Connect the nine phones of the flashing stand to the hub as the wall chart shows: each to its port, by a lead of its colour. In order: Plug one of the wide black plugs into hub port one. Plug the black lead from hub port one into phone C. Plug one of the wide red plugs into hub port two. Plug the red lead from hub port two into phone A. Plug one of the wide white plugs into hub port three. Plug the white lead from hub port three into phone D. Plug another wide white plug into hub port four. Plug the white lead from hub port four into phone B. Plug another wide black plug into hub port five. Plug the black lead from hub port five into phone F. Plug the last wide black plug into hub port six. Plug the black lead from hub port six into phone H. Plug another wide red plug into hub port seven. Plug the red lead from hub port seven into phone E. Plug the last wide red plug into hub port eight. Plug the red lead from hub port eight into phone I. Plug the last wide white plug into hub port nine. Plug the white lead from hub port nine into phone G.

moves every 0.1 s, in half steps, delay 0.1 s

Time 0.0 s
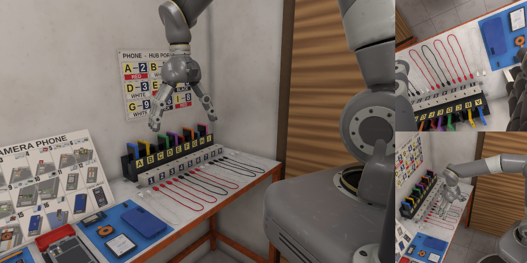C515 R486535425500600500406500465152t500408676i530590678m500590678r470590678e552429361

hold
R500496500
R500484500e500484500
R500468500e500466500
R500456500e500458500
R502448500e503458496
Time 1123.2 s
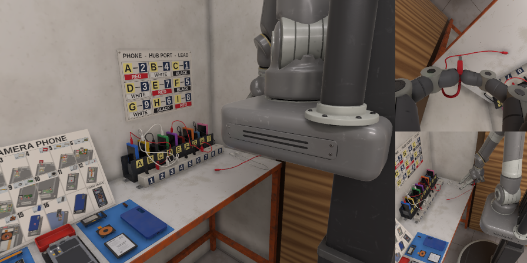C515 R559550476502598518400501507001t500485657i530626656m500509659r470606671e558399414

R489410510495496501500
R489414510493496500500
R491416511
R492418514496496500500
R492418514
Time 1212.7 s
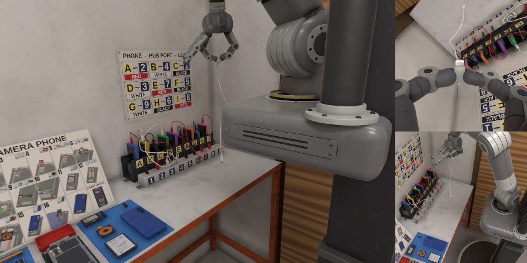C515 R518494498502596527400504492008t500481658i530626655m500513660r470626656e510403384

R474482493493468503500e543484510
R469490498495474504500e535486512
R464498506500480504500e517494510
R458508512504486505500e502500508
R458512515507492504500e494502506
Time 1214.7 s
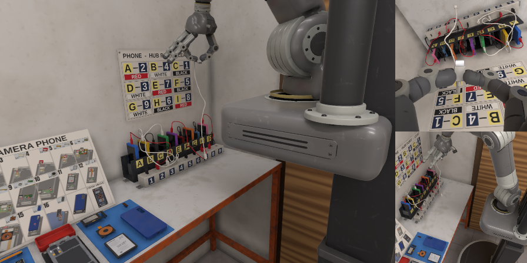C515 R499494502488595527408500460008t500481658i530626655m500513660r470626656e516401388

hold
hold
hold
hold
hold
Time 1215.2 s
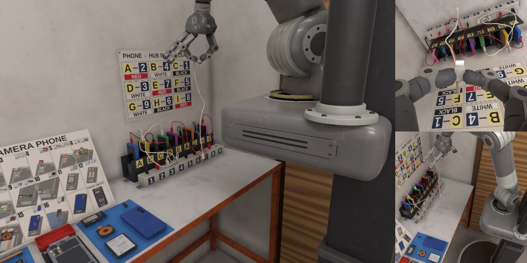C515 R499494502488595527408500460008t500481658i530626655m500513660r470626656e516401388

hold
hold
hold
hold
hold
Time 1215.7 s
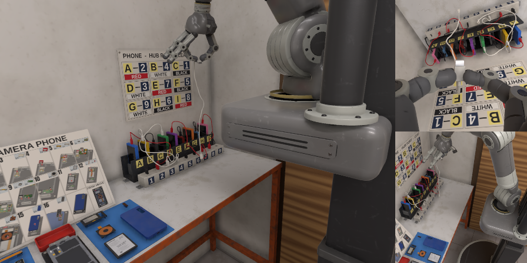C515 R499494502488595527408500460008t500481658i530626655m500513660r470626656e516401388

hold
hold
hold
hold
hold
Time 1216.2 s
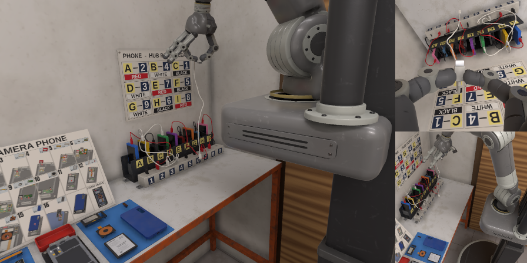C515 R499494502488595527408500460008t500481658i530626655m500513660r470626656e516401388

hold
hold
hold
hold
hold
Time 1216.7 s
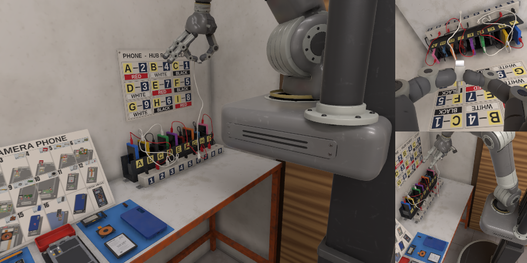C515 R499494502488595527408500460008t500481658i530626655m500513660r470626656e516401388

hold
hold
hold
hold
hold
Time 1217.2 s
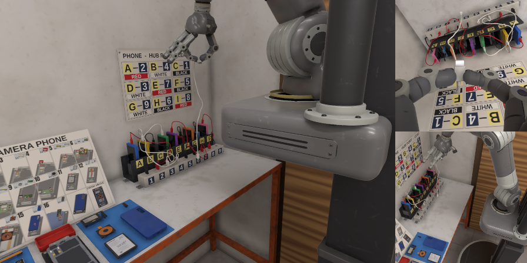C515 R499494502488595527408500460008t500481658i530626655m500513660r470626656e516401388

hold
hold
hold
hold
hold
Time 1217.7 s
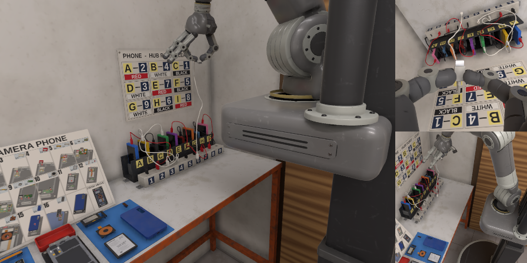C515 R499494502488595527408500460008t500481658i530626655m500513660r470626656e516401388

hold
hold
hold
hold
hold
R501504498
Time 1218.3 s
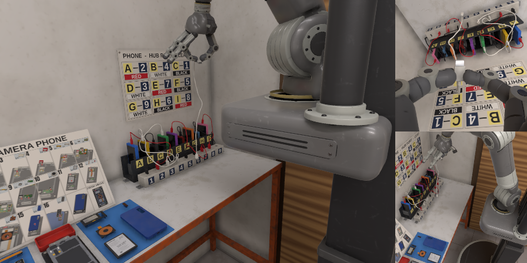C515 R499494502488595527408500460008t500481658i530626655m500513660r470626656e516401388

R502508497
R504516493
R508524491
R512530488
R510534487500502500500
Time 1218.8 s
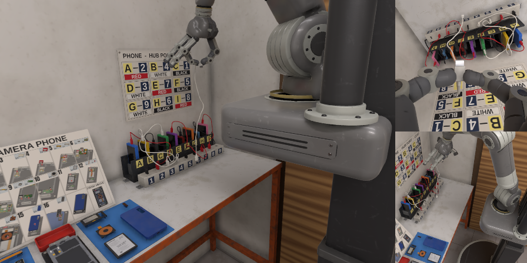C515 R501499500488595527408500460008t500481658i530626655m500513660r470626656e516401388

R510538487
R513540487e503500502
R515544486500502500500e504500505
R515548486498502499500e497502510
R515552486498502499500
